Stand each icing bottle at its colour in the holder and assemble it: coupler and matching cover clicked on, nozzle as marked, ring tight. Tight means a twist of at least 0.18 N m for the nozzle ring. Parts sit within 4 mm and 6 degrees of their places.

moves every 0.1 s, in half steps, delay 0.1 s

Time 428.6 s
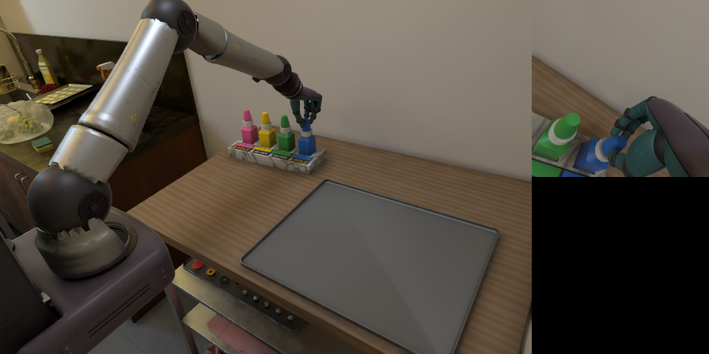C532 R516617517505600505566493574017t514530624i524561625m505562625r490543556l478542551e451524430

R499492496t500496500i500504500m500505500
R497472492t500493500i500509500m500508500r500498502l500499502
R491450483499500501500i500509500r500499504
R477432464497500503500t500497500i500505500m501504500r500497505l501498506
R462426444496500504500r500499506l500499503
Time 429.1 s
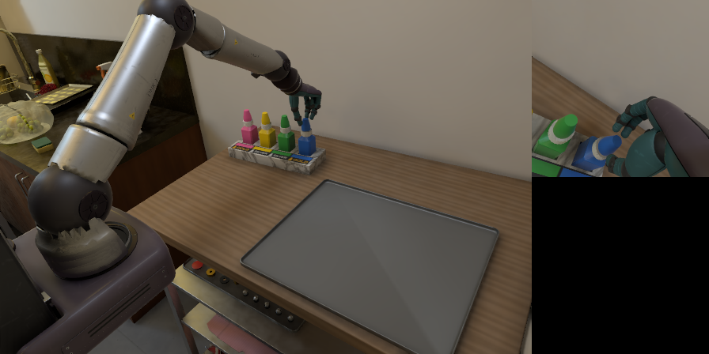C532 R515612514505600504567494574033t514523624i524571625m506571625r490541559l478541554e449520427

R451426427494500506500t501500500r500500504
R447430420494500506500r500500504l501499503
R447434417494500506500r500500502
R449442423494500506500r500500502
R464458445r500500501l500500502
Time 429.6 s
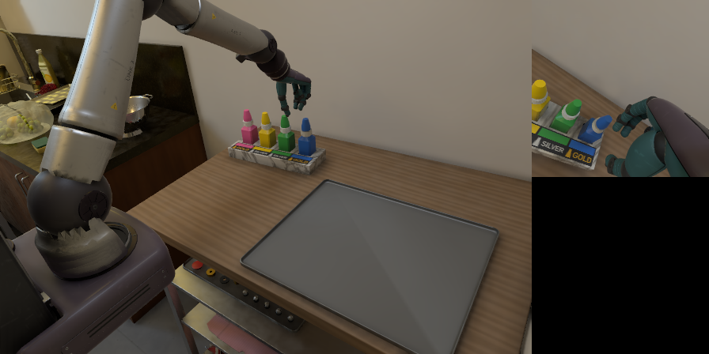C532 R505598499501600501567498574033t515523624i524571625m506571625r490540565l479539558e441504414

R480478469l500500501
hold
hold
hold
hold
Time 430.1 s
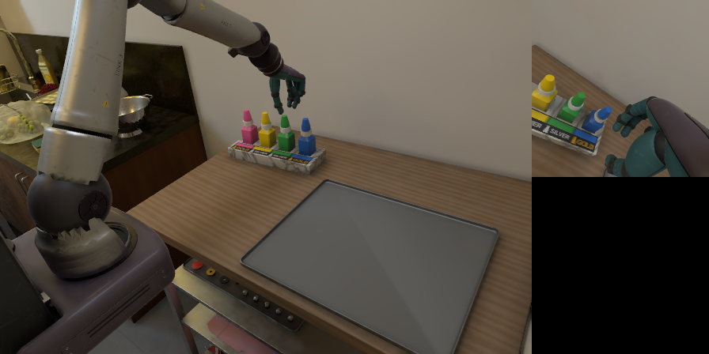C532 R502595496500600500567500574033t515523624i524571625m506571625r490540566l479539559e439501411

hold
hold
R500498497
hold
hold
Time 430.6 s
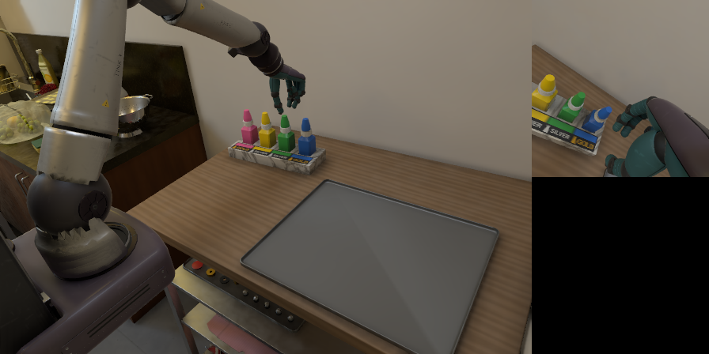C532 R502595496500600500567500574033t515523624i524571625m506571625r490540566l479539559e439501411

hold
hold
hold
hold
hold
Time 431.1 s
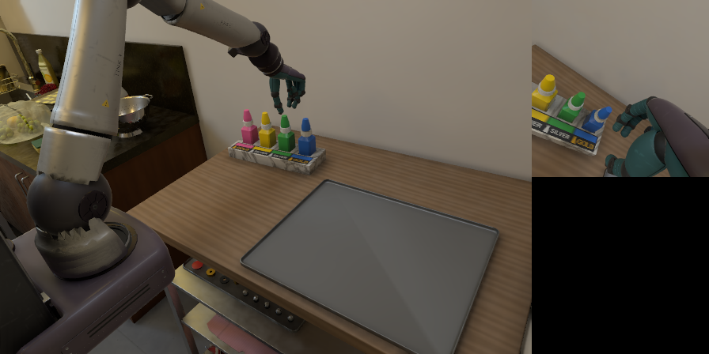C532 R502595496500600500567500574033t515523624i524571625m506571625r490540566l479539559e439501411

done
